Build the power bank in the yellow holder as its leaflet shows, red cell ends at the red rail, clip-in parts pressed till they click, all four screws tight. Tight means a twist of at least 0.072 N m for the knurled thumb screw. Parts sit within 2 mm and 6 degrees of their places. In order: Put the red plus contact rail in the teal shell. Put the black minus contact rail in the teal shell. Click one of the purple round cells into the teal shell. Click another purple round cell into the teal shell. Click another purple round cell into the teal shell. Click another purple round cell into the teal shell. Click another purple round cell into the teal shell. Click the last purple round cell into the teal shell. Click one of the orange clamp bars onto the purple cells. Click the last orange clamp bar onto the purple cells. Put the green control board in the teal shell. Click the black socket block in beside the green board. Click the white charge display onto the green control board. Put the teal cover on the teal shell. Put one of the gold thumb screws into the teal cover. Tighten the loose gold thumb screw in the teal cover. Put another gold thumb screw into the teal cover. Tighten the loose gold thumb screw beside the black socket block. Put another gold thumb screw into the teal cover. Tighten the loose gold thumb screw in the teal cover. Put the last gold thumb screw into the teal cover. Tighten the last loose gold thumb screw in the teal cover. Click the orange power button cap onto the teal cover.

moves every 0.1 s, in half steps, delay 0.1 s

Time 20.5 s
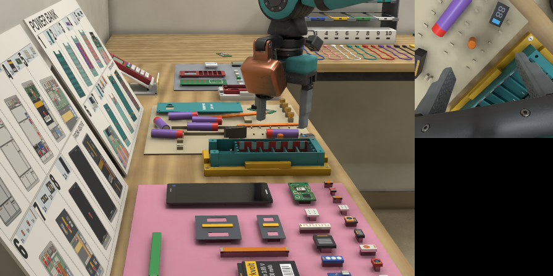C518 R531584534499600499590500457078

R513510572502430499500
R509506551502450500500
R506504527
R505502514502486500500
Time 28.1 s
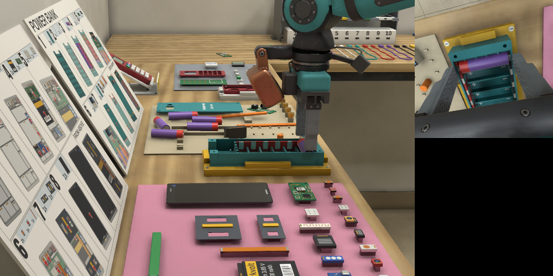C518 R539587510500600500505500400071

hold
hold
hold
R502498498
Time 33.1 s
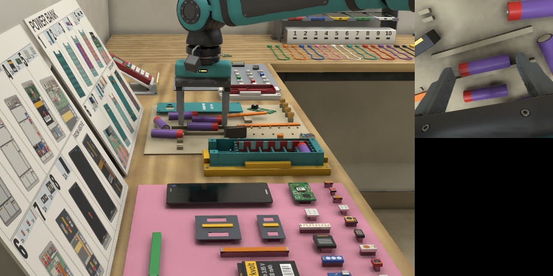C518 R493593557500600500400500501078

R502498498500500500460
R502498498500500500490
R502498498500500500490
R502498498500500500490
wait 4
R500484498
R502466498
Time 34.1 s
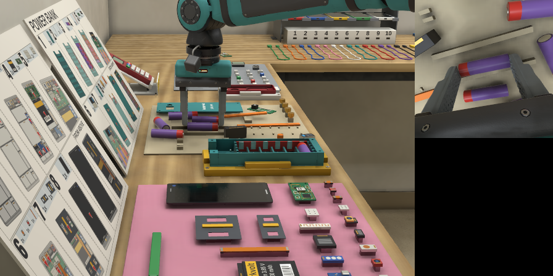C518 R494593557500600500400500501064

R504436494500496500500
R510412488500492500500
R522398474500476500500
R538400454500458500500
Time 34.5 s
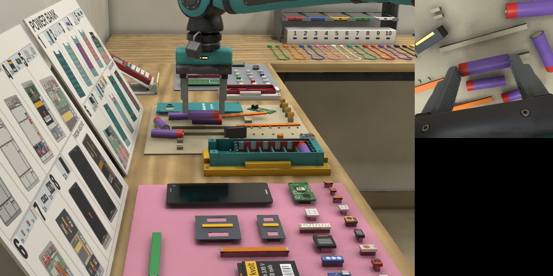C518 R494583556500600500400500497064

R560422430500432500500
R580450406500412500500
R592478392500398500500
R600498384500390500500
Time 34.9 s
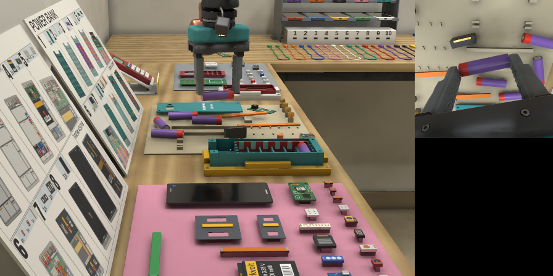C518 R506574542500600500413500452064

R603508382500386500500
R604514381500386500500
R602518380500386500500
R599524385500390500500
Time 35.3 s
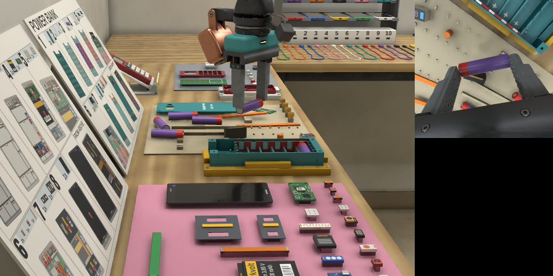C518 R520576527500600500449500414064

R587532397500402500500
R575536413498416501500
R556534436498438501500
R538528456498458500500
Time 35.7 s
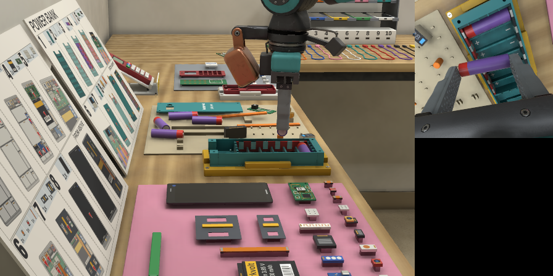C518 R532581512500600500495500400064

R523516475500476500500
hold
hold
hold
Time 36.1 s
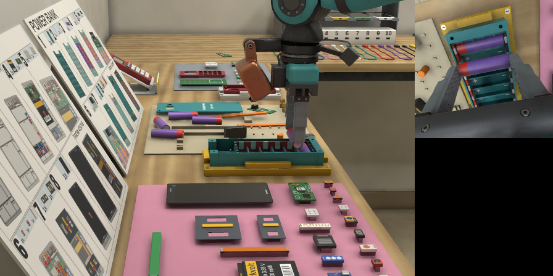C518 R535584509500600500505500400064

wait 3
R498496500
R498498500
R498504500
R498510500
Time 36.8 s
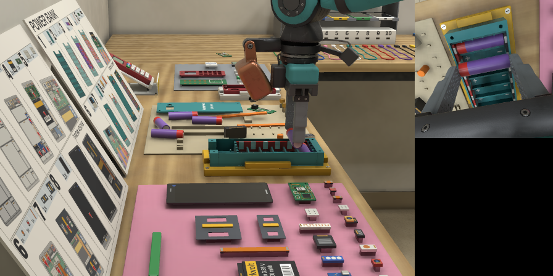C518 R534584510500600500505500400064

R500514498
R500516498
R502516498
R502514498
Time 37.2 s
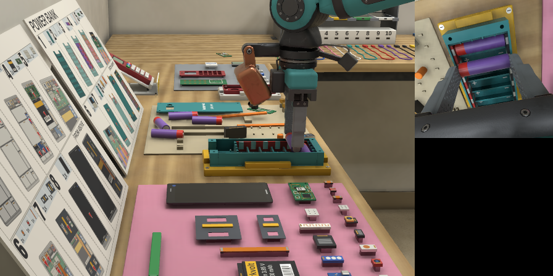C518 R534586510500600500505500400064

hold
R500504498
hold
hold
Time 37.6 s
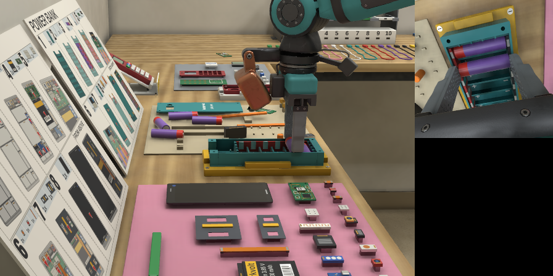C518 R534588510500600500505500400064

hold
hold
R502498498500500500510
R502498498500500500507
hold
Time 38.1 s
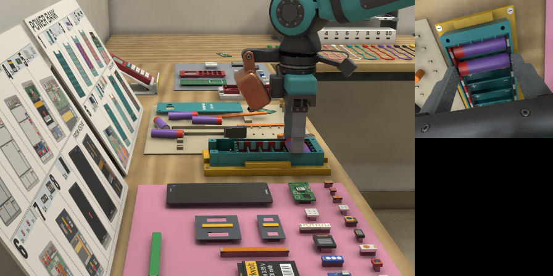C518 R534588510500600500505500400072

hold
R502494498
R502488498
R502486498
hold
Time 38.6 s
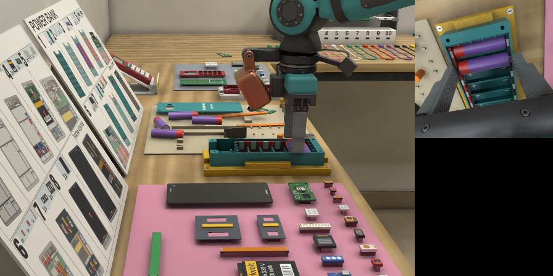C518 R534587510500600500505500400071

hold
hold
R500496498500500500465
hold
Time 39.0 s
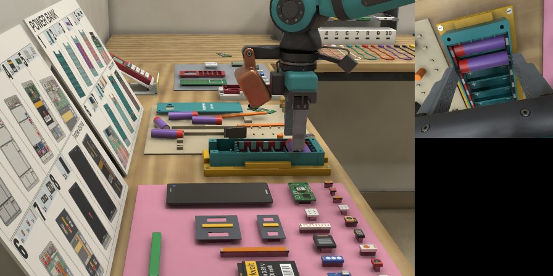C518 R534586510500600500505500400045

hold
hold
R502502498
R502510498
R502518498
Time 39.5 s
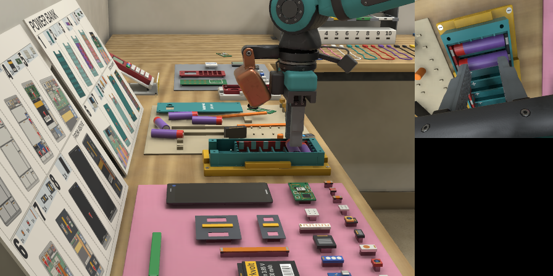C518 R534587510500600500505500400036

R502524498
R502522498
hold
hold
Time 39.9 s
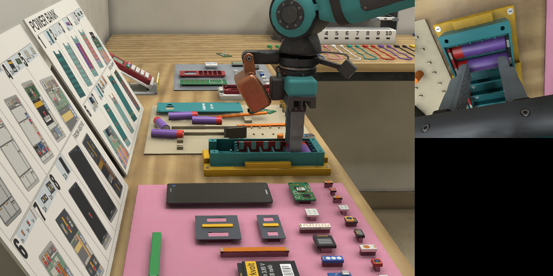C518 R534589510500600500505500400036

hold
R502494500
R500478502500504500500
R493446512500510500500
R485418523500522500500
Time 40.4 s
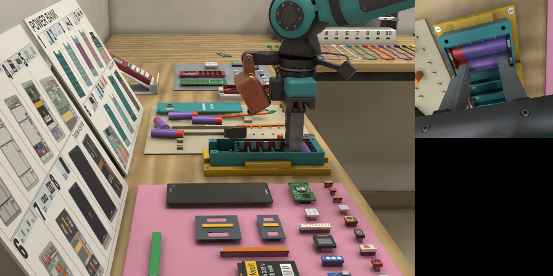C518 R534587510500600500504500400036

R468412551500542500500
R452426576500562500540
R435454603500582500540
R425480619500596500539
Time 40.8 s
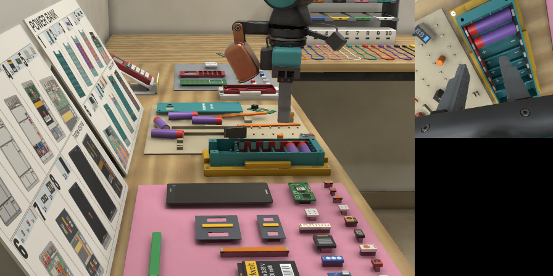C518 R526575522500600500471500404072

R420500628500604500500
R416512633500606500500
R416516633502608499500
R415518632502608499500
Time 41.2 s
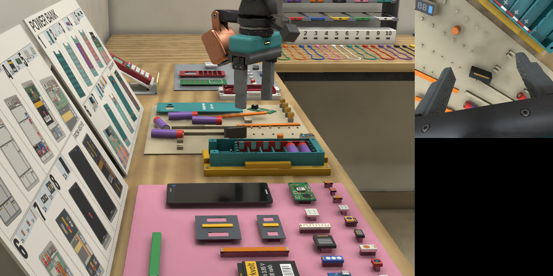C518 R513577542500600499424500435078

R416520630501606499500
R420526625502602501500
R429536612502590501500
R441542593502576501500
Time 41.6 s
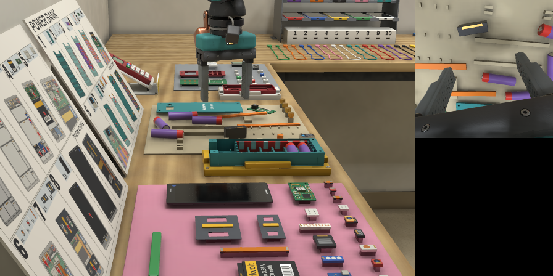C518 R502581559500600500403500477078

R457540568502556500500
R472532545500538500500
R485518523500522500500
R494506510
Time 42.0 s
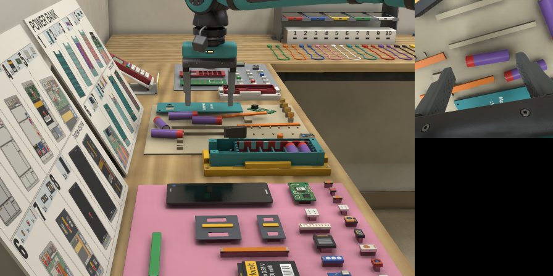C518 R496586568500600500400500502078

hold
hold
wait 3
R502504498
R502510496
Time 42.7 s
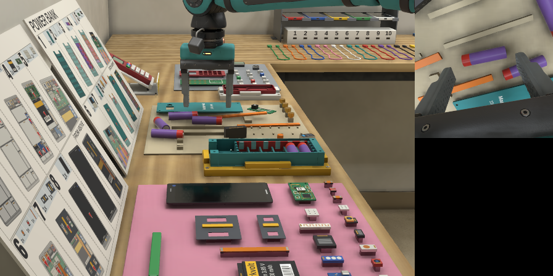C518 R496587569500600500400500504078

R502520496
R502526496
R502528498
R502526498
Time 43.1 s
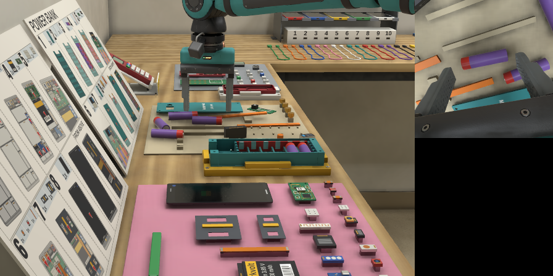C518 R496590569500600500400500504078

R502518498
hold
hold
hold
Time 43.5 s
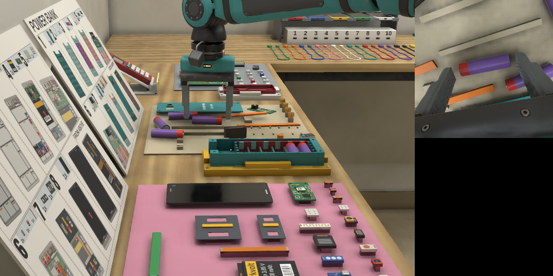C518 R496593569500600500400500504078

R502498498502500500460
R502498498502500500460
R502496498502500500460
R502496498500500500490
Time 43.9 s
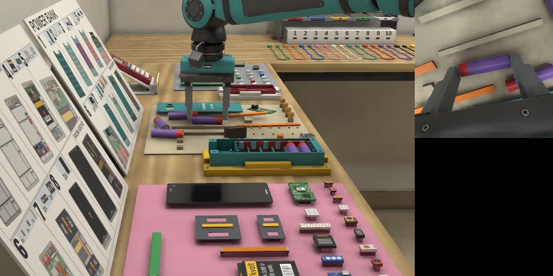C518 R496594569500600500400500504064

R502496498500500500490
R502496498500500500490
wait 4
R500484498
R500470498
R502442496500498502500
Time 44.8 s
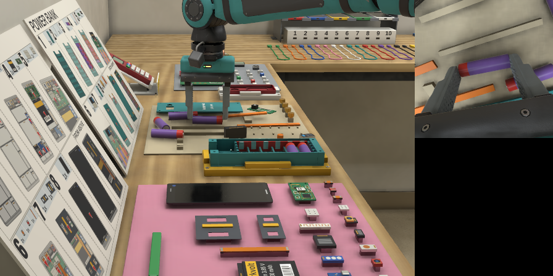C518 R496592569500600500400500504064

R506420490500494502500
R515404475500482500500
R525402457500468500500
R539418432500446500500
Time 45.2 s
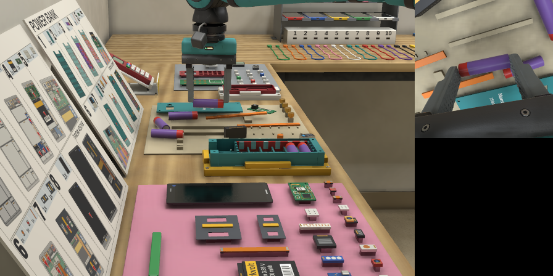C518 R497580566500600500400500497064

R553440408500428500500
R563470388500412500500
R568490375500404500500
R571504372500400500500
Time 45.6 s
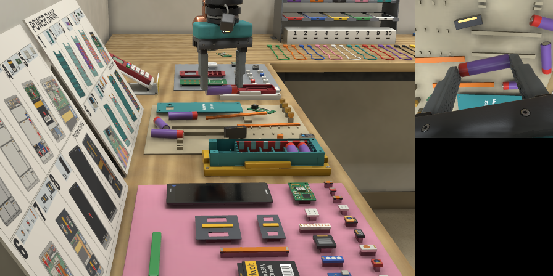C518 R507574549500600500413500451064

R573510371500398500500
R574512369500398500500
R573514370500398500500
R571518371500400500500
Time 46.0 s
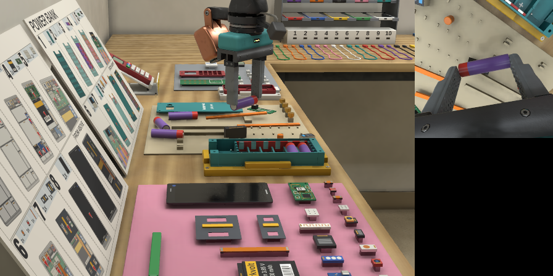C518 R516576532500600501445501417064

R568522378499404498500
R561530393497416499500
R550534410497430499500
R537532435498448500500
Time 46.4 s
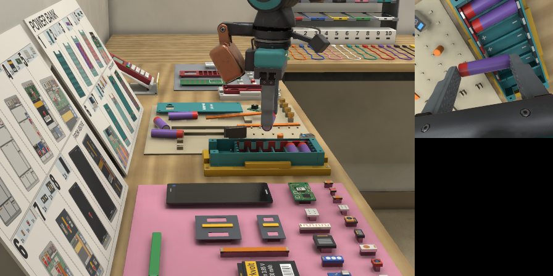C518 R526581513500600500493500400064

R525524455500464500500
R515512473
hold
R504500494
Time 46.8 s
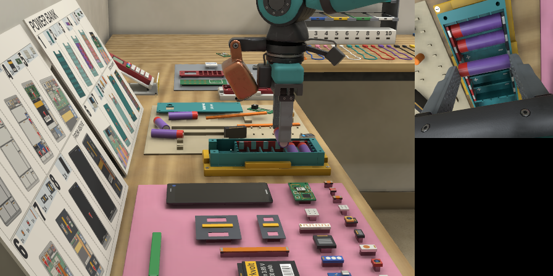C518 R529584509500600500504500400064

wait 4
R500498500
R500500500
R500504500
R502510500
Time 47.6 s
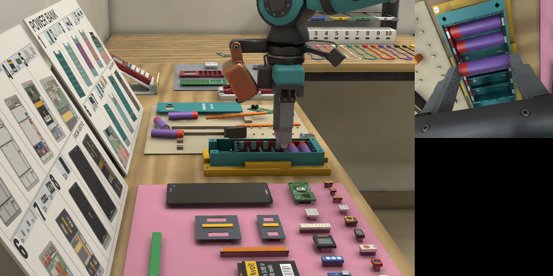C518 R529584509500600500505500400064

R502518500
R502522500
R500518498
R500510498
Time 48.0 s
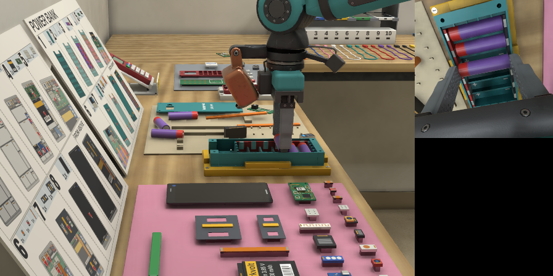C518 R529587510500600500505500400064

hold
hold
hold
R502498498500500500510
R502498498500500500507
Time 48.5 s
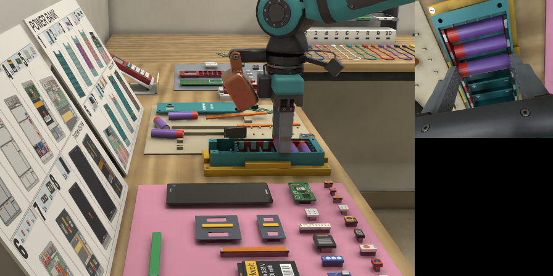C518 R529588509500600500505500400064

hold
hold
R502496498
R502492498
R502486498
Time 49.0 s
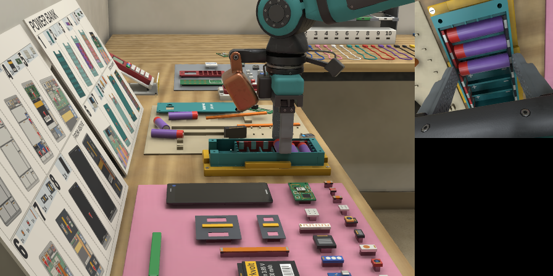C518 R529588509500600500505500400071

hold
hold
hold
R500496498500500500465
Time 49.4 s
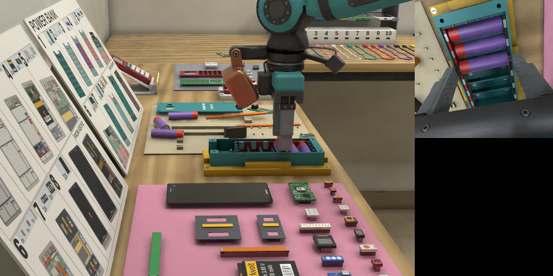C518 R529587509500600500505500400071

hold
hold
hold
R502500498
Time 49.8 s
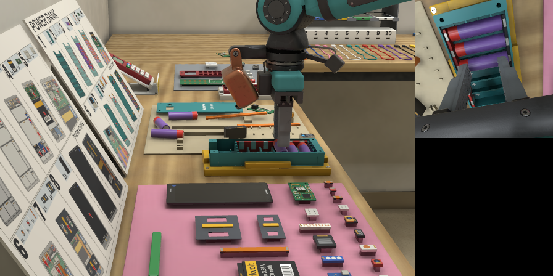C518 R529586509500600500505500400036

R502506498
R502514498
R502520498
R502522498
R502520498
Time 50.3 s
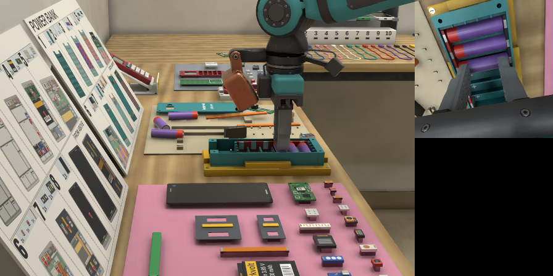C518 R529588509500600500505500400036

hold
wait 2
R502496500
R500480500500502500500
R492452506500508500500
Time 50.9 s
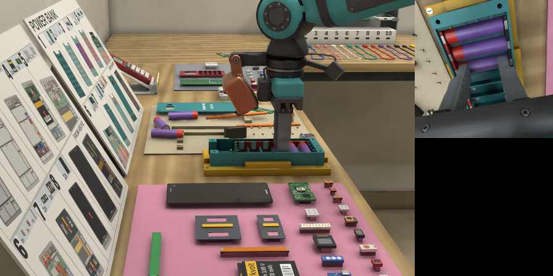C518 R529589509500600500505500400036

R481424513500520500500
R459414527500542500500
R436424543500564500540
R410450560500586500540
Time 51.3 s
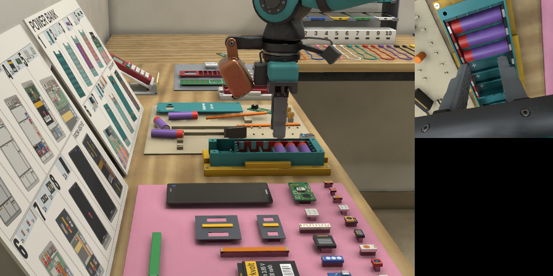C518 R525579512500600500492500400036

R394476570500602500536
R385498576500610500500
R381510579500616500500
R381516578500616500500
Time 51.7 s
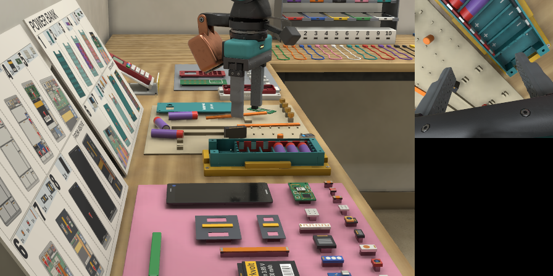C518 R509576523500600500444500417078

R381518578501618502500
R382522577501616501500
R387528574502612501500
R400536566502598501500
